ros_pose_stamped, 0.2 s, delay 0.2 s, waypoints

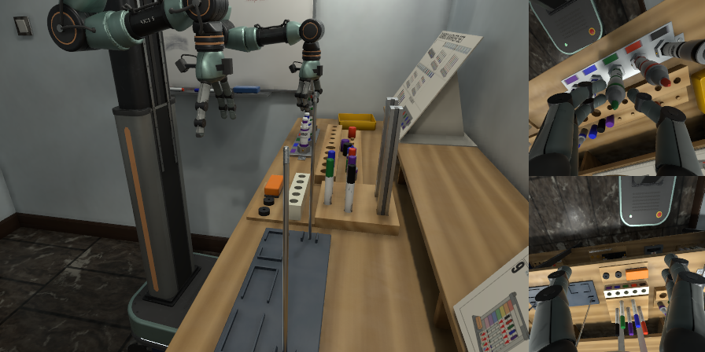R 243 -241 998, 0 0 -100, 0 100 0, 126, tips 0 -75 146, 12 74 147, -12 74 147. L 362 237 932, 0 -1 -100, 42 91 -1, 29, tips 0 23 146, 12 -23 147, -12 -22 147. Base. Camera 582 -932 1201, -29 87 -41, 95 31 -2
right_pose: {position: {x: 0.2428, y: -0.2414, z: 0.9976}, orientation: {x: 0.000, y: -1.000, z: 0.000, w: 0.001}}
right_gripper: {position: 0.1261}
right_thumb: {thumb_x: 0.0000, thumb_y: -0.0749, thumb_z: 0.1456}
right_index: {index_x: 0.0115, index_y: 0.0736, index_z: 0.1467}
right_middle: {middle_x: -0.0115, middle_y: 0.0736, middle_z: 0.1467}
left_pose: {position: {x: 0.3622, y: 0.2374, z: 0.9320}, orientation: {x: -0.216, y: -0.976, z: 0.003, w: 0.000}}
left_gripper: {position: 0.0289}
left_thumb: {thumb_x: 0.0000, thumb_y: 0.0234, thumb_z: 0.1459}
left_index: {index_x: 0.0115, index_y: -0.0226, index_z: 0.1467}
left_middle: {middle_x: -0.0115, middle_y: -0.0225, middle_z: 0.1472}
base: {forward: 0.0000, left: 0.0000, turn_left: 0.000}

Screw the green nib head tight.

right_pose: {position: {x: 0.2434, y: -0.2409, z: 0.9974}, orientation: {x: 0.000, y: -1.000, z: 0.000, w: 0.000}}
left_pose: {position: {x: 0.3610, y: 0.2369, z: 0.9323}, orientation: {x: 0.237, y: -0.972, z: 0.000, w: 0.003}}
left_gripper: {position: 0.0303}
left_thumb: {thumb_x: 0.0000, thumb_y: 0.0242, thumb_z: 0.1458}
left_middle: {middle_x: -0.0115, middle_y: -0.0224, middle_z: 0.1472}
base: {forward: -0.0004, left: -0.0005, turn_left: 0.000}
